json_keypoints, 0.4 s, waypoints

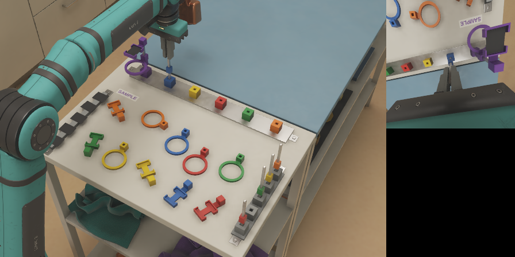R 737 299 131, 0 0 -100, -36 93 0, 5. Camera 101 -671 1089, 40 54 -74, 80 -60 -1
{"arm": {"points": [737.7, 299.4, 250.9, 741.9, 287.7, 130.9, 732.8, 311.0, 130.9]}}

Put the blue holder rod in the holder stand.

{"arm": {"points": [738.2, 299.5, 238.2, 741.5, 289.8, 118.3, 734.3, 308.4, 118.2]}}
